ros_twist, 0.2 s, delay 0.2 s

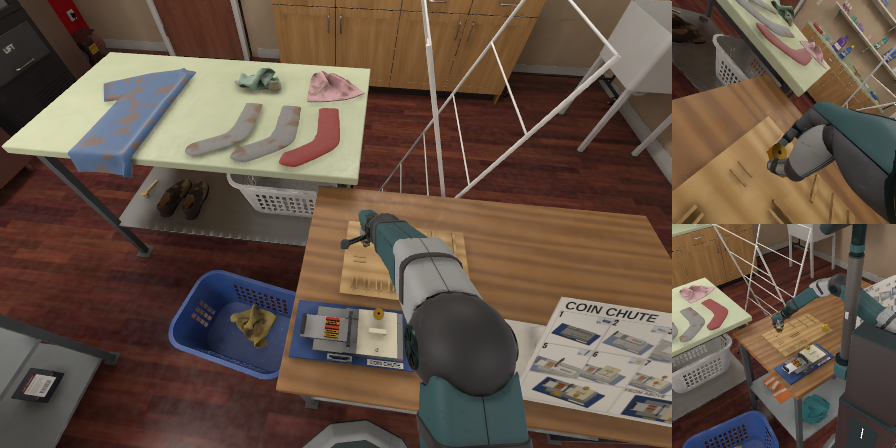R 71 702 94, 0 1 -100, 4 100 1, 12, tips 15 27 124, 15 63 126, 7 45 63. Base. Head 85 55. Camera -54 246 825, 5 57 -82, 100 -9 0

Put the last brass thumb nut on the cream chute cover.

twist: {linear: {x: -0.011, y: -0.219, z: 0.002}, angular: {x: 0.00, y: 0.00, z: 0.00}}
gripper: {position: 0.000}
thumb: {thumb_x: 0.000, thumb_y: 0.000, thumb_z: 0.000}
index: {index_x: 0.000, index_y: 0.000, index_z: 0.000}
middle: {middle_x: 0.000, middle_y: 0.000, middle_z: 0.000}
cmd_vel: {linear: {x: 0.000, y: 0.000}, angular: {z: 0.00}}
head: {pan: 0.00, tilt: 0.00}
